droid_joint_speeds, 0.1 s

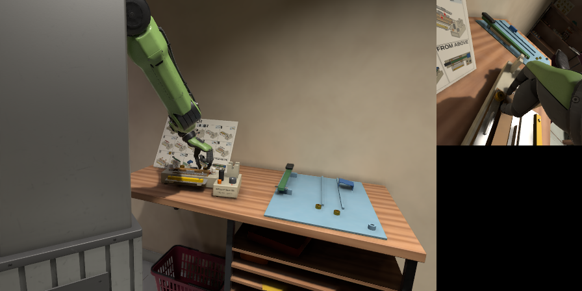R joints 14 37 62 -99 115, 357 -565 904, -4 -4 -100, -67 -74 6, 12, tips 15 27 124, 15 65 126, 6 44 75, -10 40 66. Torso joints 871. Base. Camera -659 10 1235, 83 -53 -20, -53 -85 4

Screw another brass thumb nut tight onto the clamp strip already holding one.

[0.00, 0.00, 0.00, 0.00, 0.00, 0.88, -0.001, 0.010, -0.008, 0.000, 0.000, 0.000, 0.000, 0.000, 0.000, 0.000, 0.000, 0.000, 0.000, 0.000, 0.000, 0.00]
